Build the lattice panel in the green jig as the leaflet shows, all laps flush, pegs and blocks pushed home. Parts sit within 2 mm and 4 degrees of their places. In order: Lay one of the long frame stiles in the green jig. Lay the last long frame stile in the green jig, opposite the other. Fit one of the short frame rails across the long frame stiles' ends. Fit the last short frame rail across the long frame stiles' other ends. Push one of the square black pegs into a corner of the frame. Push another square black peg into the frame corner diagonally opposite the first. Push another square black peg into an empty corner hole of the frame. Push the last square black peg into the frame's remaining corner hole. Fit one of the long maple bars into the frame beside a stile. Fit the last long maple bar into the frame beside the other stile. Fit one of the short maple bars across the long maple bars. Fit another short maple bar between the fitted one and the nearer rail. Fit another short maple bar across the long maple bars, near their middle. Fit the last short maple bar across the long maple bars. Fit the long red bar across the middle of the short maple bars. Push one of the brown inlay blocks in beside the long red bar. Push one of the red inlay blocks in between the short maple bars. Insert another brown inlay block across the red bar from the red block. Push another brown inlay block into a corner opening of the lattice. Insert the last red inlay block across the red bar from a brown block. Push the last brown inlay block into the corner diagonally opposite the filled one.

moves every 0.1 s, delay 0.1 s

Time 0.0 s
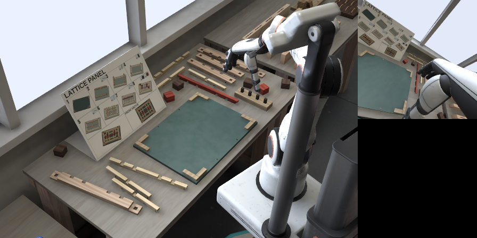C542 R557766603500600500438500578136t521485675i530648677m506649678r482650673l460647646e585674481

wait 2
Ri501500500m501500500r500485502l500497502
Ri503500500m502500500r501441491l502469509
Ri503500500m503500500r502416458l509424494
Rr503430424l510414454
Rr501468434l506446436
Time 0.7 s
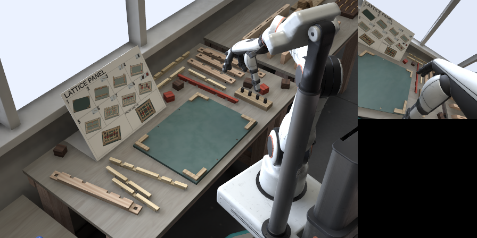C542 R557766603500600500438500578136t521485675i533648677m508649678r484572646l466588650e585674481

Rr501495466l501486452
R500500500i501500500l500501478
Rr501501498l501500494
Rl501500497 B498501506
Rl501501498 B494505520
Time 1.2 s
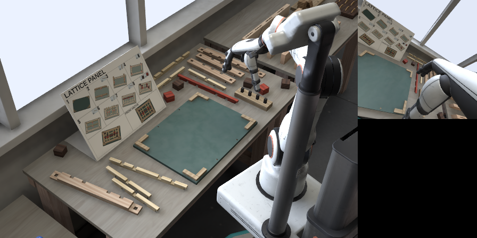C542 R557766603500600500438500578136t521484675i534648677m509649678r486557595l469554587e585674480

Rr500500499 B488509538
Rl501501498 B483512551
B481514556
B483513551
B488509539
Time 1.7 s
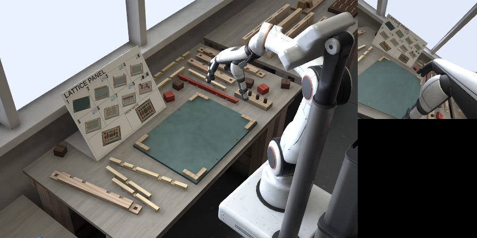C542 R540766586500600500426500567136t521484675i534648677m509649678r486557594l470556585e587674471

B494504521
B498507507
B500520500
B501535499
B500543500
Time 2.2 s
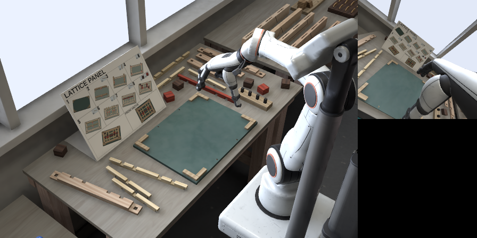C542 R532766576500600499422500563136t521484675i534648677m509649678r486557594l470556585e587674464

B500541500
B500530499
B500513499
hold
hold
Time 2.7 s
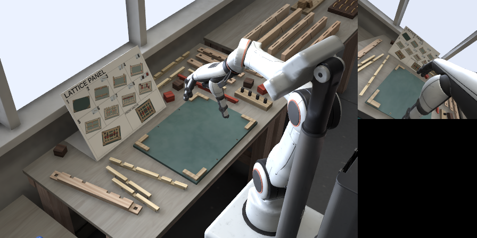C542 R522766563500600500422500563136t521484675i534648677m509649678r486557594l470556585e576674450

R500501499500500500500 B500501500
R499505498e501506499
R499511499e500513500
R500518501e500519500
R500523501e500521501
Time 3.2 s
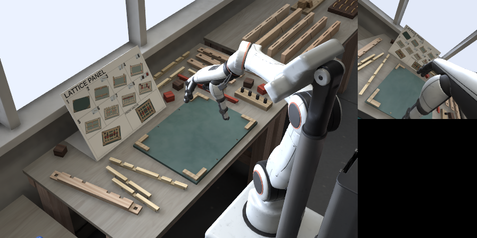C542 R522770564500600500422500563136t521484675i534648677m509649678r486557594l470556585e576677450

R500526500e499521501
R500526500e500521501
R501522500e500521500
R500520499e500521499
R500520499e500521499
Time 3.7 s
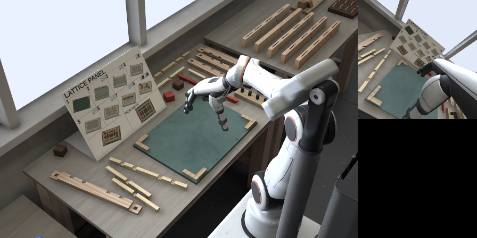C542 R522783564500600500422500563136t521484675i534648677m509649678r486557594l470556585e576688451

R500519500e500521499
R500519500e500521500
R500519500e500521500
R500522500e500521500
R500521500e500521500
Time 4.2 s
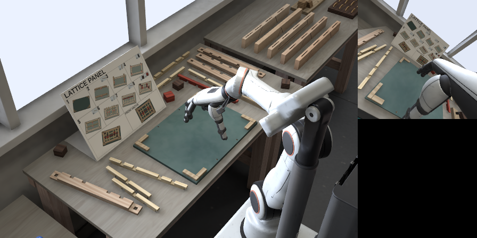C542 R522794564500600500422500563136t521484675i534648677m509649678r486557594l470556585e576700450

R500521500e500521500
R500520500e500521500
R501519500e500520500
R501517500e500520499
R500512500e501520498
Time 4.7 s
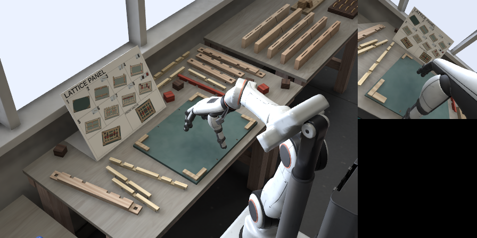C542 R522805564500600500422500563136t521484675i534648677m509649678r486557594l470556585e576711451

R500506500e500513498
hold
hold
hold
R500501500
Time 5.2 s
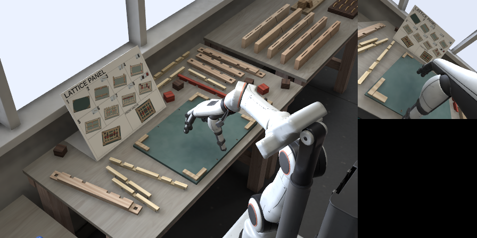C542 R522807564500600500422500563136t521484675i534648677m509649678r486557594l470556585e576716450

Rt500501500i500497501m500499500
R497500499500501500500t500506501i500490501m500493500
R494500497500502500500t500511501i500486501m500488500
R489500495500504500500t500515501i500488500m500488500
R484501493500506500500t500513500i500490499m500488500
R479501491500508500500t500512500i500489500m500488500
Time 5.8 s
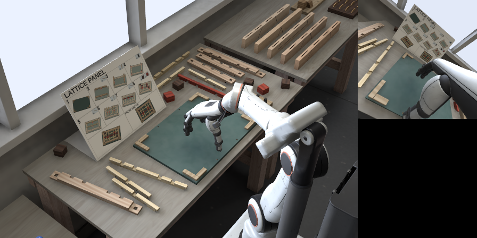C542 R520808562500600500424500566119t522496677i534634678m509638678r486557594l470556585e577717449

R476501490501509501500t500513500i500488500m500488500
R473500489501510501500t500513500i500487500m500488500
R471500487500511501500t500512500i500488500m500488500
R470501487500511501500t500510500i500488500m500488500
R471501488500511501500t500510500i500488500m500488500
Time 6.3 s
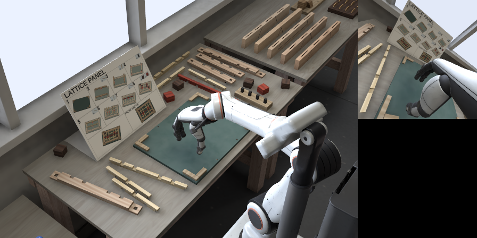C542 R506808557500600500437500578080t522516677i534615678m509619678r486557594l470556585e585717450

R470501487500511501500t500509500i500489500m500488500
R468500486500512501500t500509500i500495500m500489500
R466500486500513501500t500508500i500497500m500495500
R464501486500513501500t500503500m500497500
R464501485500513501500t500503500
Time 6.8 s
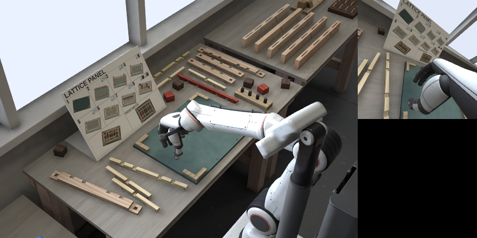C542 R489809549500600500456500590050t522530677i534602678m509601678r486557594l470556585e587715460

R465501485500513500500t500503499i500497499m500496499r500500499l500500499
R465501485500513500500t500501500i500499500m500499500r500500501l500499500
R465502486500513501500r500500501
R464502485499513501500r500500501
R465501485499513500500
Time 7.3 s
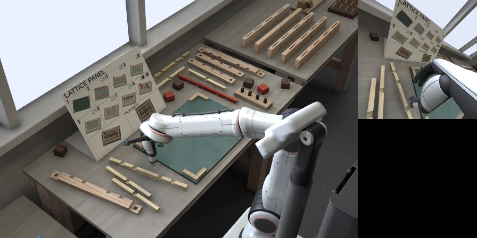C542 R470809541500600501481499598045t522533676i534600678m509599678r486557594l470555585e573713472

R466501486499513500500l500501500
R465501485500513501500
R465501485500512501500
R465501485499512500500
R466502486499513500500l501500500
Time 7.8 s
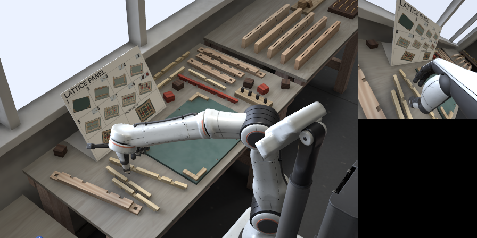C542 R450810533500600501506499600046t521532677i534600678m509600678r486557594l469556585e550715478

R465502486499513501500
R467503486499512501500
R468504486500512500500
R469506487500512500500
R474509489499509501500
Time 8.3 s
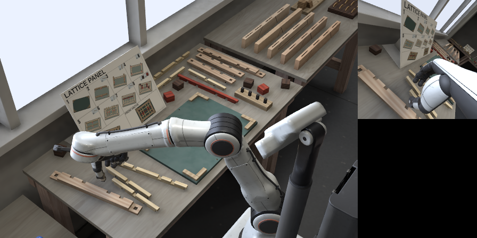C542 R431812524500600501531499595046t521532677i534600678m509600678r486557594l470556585e526725479

R480511492499507501500
R486510495500505501500
R489510496500504501500
R495508497
R498507499499501500500
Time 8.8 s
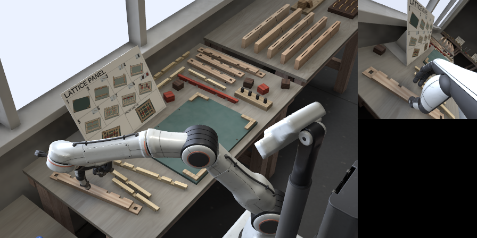C542 R420818520500600501544499590046t521532677i534600678m509600678r486557594l470556585e512734479

R500503500
hold
hold
hold
hold
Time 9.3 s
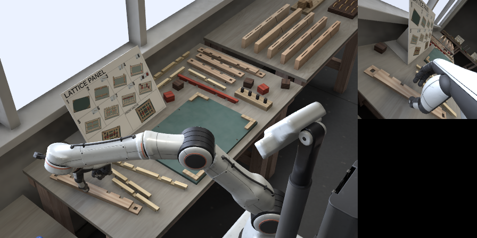C542 R420820520500600501545499589046t521532677i534600678m509600678r486557594l470556585e511736479

hold
R502498500
hold
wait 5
R503504499
R505510497
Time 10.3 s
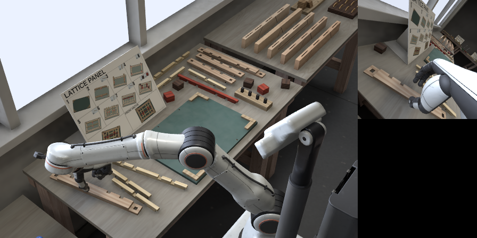C542 R420820520500600501545499590046t521532677i534600678m509600678r486557594l470556585e511735479

R504515496499500500500
R503517497
R502516499
R502511500
R501504500
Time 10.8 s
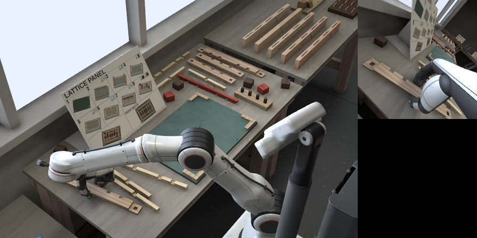C542 R421828518501600500545500590046t521532677i534600678m509600678r486557594l470556585e510736479

R501500500
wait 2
Rt500505500i500495500m500495500
hold
Rt500505500i500495500m500495500
Rt500504500i500495500m500495500
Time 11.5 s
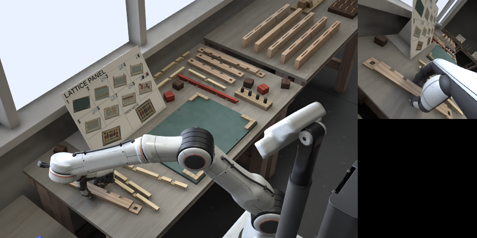C542 R421829518501600500545500589037t522537677i534595678m509595678r486557594l470556585e510736479

Rt500504500i500495500m500495500
Rt500499500i500495500m500499500
Rt500505499i499498499m500498499r500500499l500500499
Rt501511497i499496498m500496498r500500496l500500496
Rt501517496i499495498m500494497l501500496
Rt501515496i499494498r500500496l501501496
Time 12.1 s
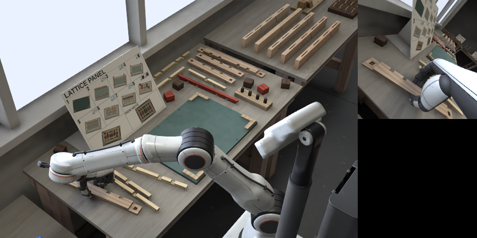C542 R421829518500600500545500589032t522538677i533592678m509592678r486557593l470556583e510736479

Ri499493499m500493498r500500496l501501496
Rr500500496
Rt501514497r500501496l500501497
Ri499492498r500501496l500501497
hold
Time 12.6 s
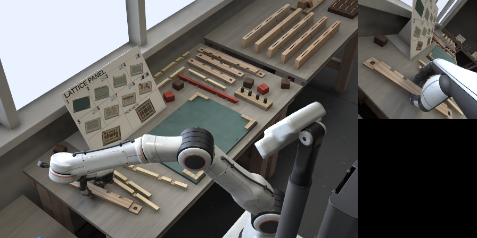C542 R421829518500600500545500589031t522540676i533592678m509592678r486557586l470557577e510736479

R501496500r500501496l500501497
R501491500
R502482501
R504472502500499500500i499493498r499502498l500501498
R512466506500496500500
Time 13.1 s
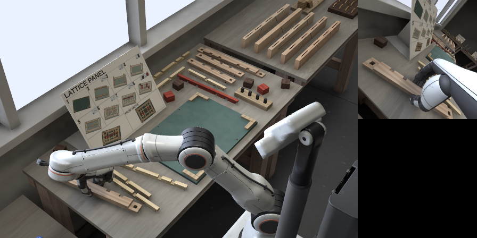C542 R421826518500600500545500589031t522539676i534592678m509592678r486558581l469559573e511735479

R524468511500492500500
R536476517500489500500
R544484521500486500500
R549491523500485500500
R550496522500485500500
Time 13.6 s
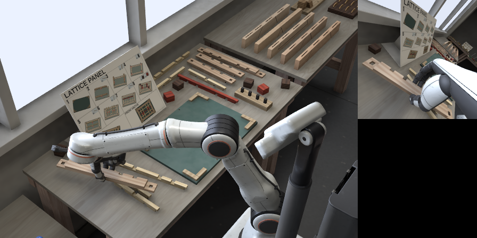C542 R435812525500600500529500596031t522539676i533592678m509592678r486560580l469560572e530722479

R551498523500484499500
R550498523501484499500
R549498523501485500500
R549498523500485500500
R550498523500485500500
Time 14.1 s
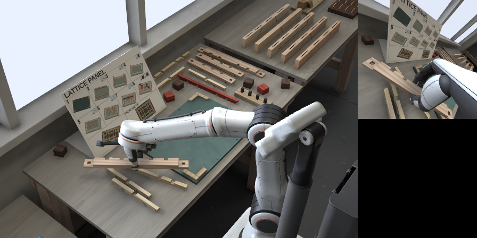C542 R461811538500600499499501600031t522539676i533592678m509592678r486560580l469560572e561713476

R549498523501485500500
R550498523501485499500
R549498523501485499500
R547499522501486500500
R542499519501487500500
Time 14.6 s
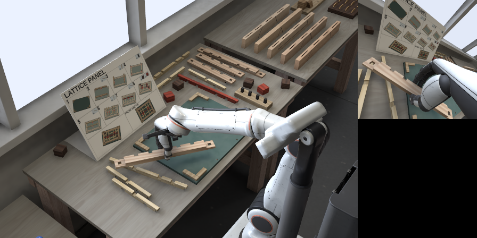C542 R487811550500600498469502595031t522539676i533592678m509592678r486560580l469560572e583714464

R538499518501488499500
R535499517501489499500
R533499515500490499500
R532498515500491499500
R531499515501491499500
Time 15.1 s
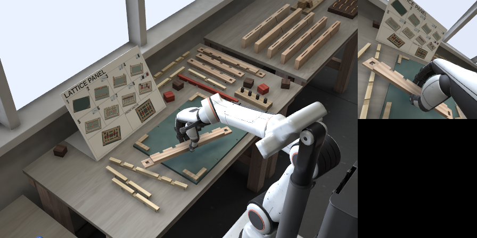C542 R508811560500600499449501586031t522539676i533592678m509592678r486560580l469560572e584717452

R531500515501490499500
R532500515500490499500
R533501516500489499500
R535503517500489499500
R535505517500489499500
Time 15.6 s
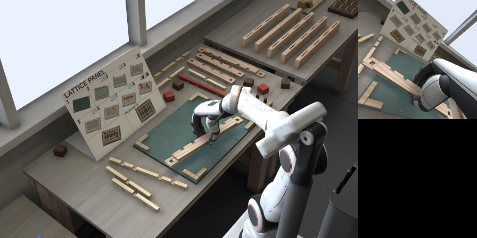C542 R525811568501600499433501574031t522539676i533592678m509592678r486560580l469560572e576716452

R531508515500490500500
R524511511500492499500
R513511506499496499500
R505509502499498499500
hold
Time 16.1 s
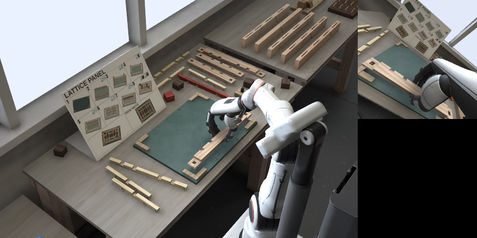C542 R539815575500600499422501563031t522539676i533592678m509592678r486560580l469560572e570714462

R501501500
hold
hold
hold
hold
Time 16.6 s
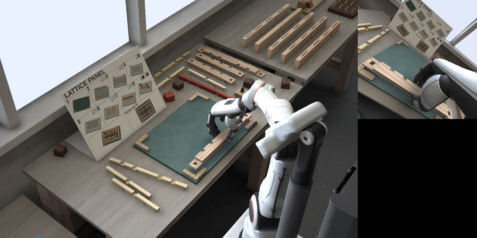C542 R539817576501600499422501563031t522539676i533592678m509592678r486560580l469560572e570713464

R499500499
hold
hold
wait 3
R500505501501499501500
R500510502501499502500
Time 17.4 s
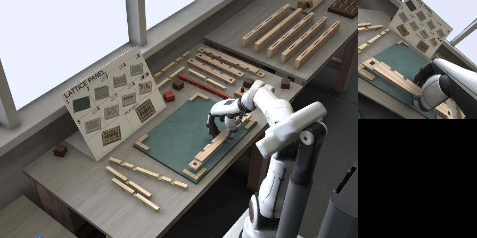C542 R539817575501600499422501562031t522539676i533592678m509592678r486560580l469560572e570713463

R500510501
R500506501
R500505500
R500505499
R499504500
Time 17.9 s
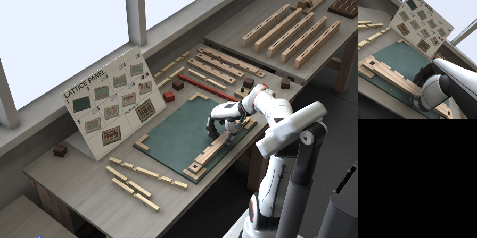C542 R539822576499600500421500562031t522539676i533592678m509592678r486560580l469560572e570713466

R499502501
R499501501
R500502500
R500503499
R501504499
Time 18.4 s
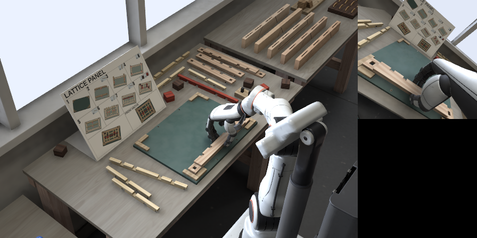C542 R539823576499600500421500562031t522539676i533592678m509592678r486560580l469560572e570713467

R501504499
R500504500
hold
hold
hold
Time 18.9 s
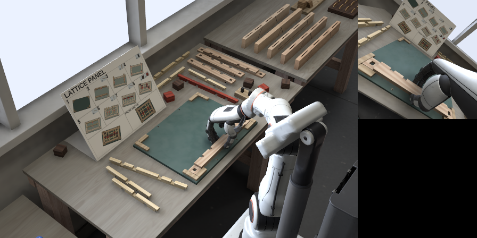C542 R539825576499600500421500562031t522539676i533592678m509592678r486560580l469560572e570713468

Rt501511497i500495498m499495498r500501499
Rt500504499i500498499m500498499r500501500
Rt500499500i500501500m500501500r500499500
Rt500499500m500501500r500499500
Rt500498500i500502500m500502500
Rt500498500i500503500m500503500
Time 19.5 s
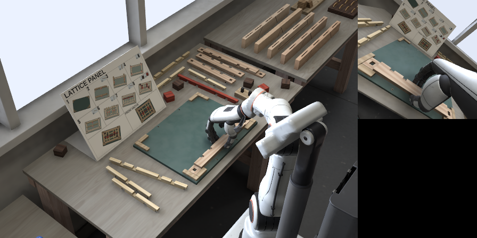C542 R539825576499600500421500562035t522537676i534593678m509593678r486560580l469560572e570713468

Rt500495500i500507500m500506500r500500502l500499502
Rm500506500r500499505l501496504
Rt500497500l500499506
Ri500501500r500498509l502497506
Rl501499508
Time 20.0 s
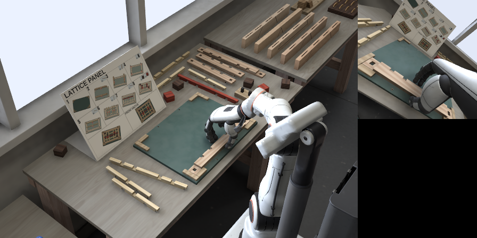C542 R539825576499600500421500562046t521533676i534600678m509600678r486558584l469557577e570713468

Rr500499506
Rr500500503l500500503
Rr500500503l500500502
hold
Rt500502500i500497500m500497500
Rt500505500i500495500m500495500
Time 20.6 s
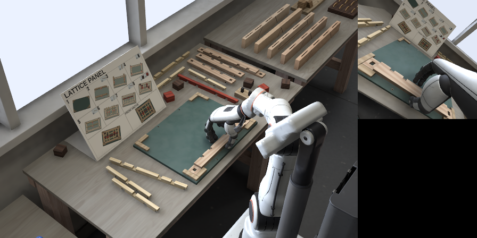C542 R539825576499600500421500562047t521532676i534600678m509600678r486557594l469555585e570713468

Ri500495500m500495500
Rt500504500i500495500m500495500
Rt500503500i500495500m500495500
Rt500504500i500495500m500495500
R500500500t500499500i500499500m500498500
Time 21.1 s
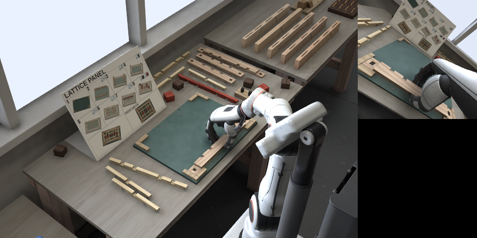C542 R539825576499600500421500562034t522538677i534592678m509593678r486557594l469555585e570713468

Rt500505499i499497499m500498499r500500499l501500499
Rt501511497i499495498m500495497r500500496l501501496
Rt501516496i499493498m500494497
Rr500500496l501501496
Ri499493498m499493498r500500496l501501496
Rr500500496
Rr500501496l500501497
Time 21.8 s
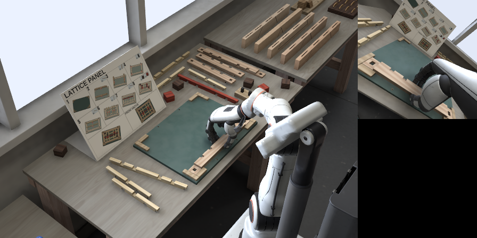C542 R539825576499600500421500562031t522539676i534591678m509592678r486557588l470557579e570713468

Rr500501496l500501497
hold
R500498500r499501496l500501497
R501496499
hold
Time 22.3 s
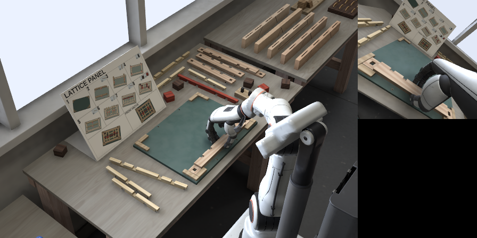C542 R539825576499600500421500562031t521539676i533591678m508591678r486558582l470558575e570713468

R501498500500501501500r500502498l500501498
R501501500
R500503500
hold
hold
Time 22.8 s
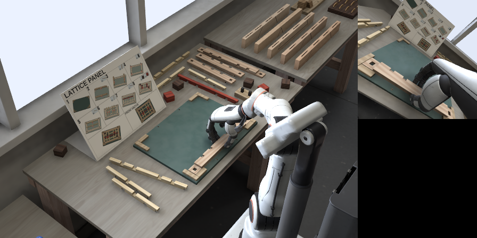C542 R539825576498600500422499563031t521539676i533591678m508592678r486560579l469560572e570713468

hold
Rt501507499i500496499m500497499
Rt500499500i500499500m500499500
Ri500501500m500501500
Rt500499500i500502500m500502500
Rt500499500i500503500m500503500
Rt500498500i500503500m500503500
Rt500495500i500506500m500506500r500500504l501498504
Rr500498505l500498504
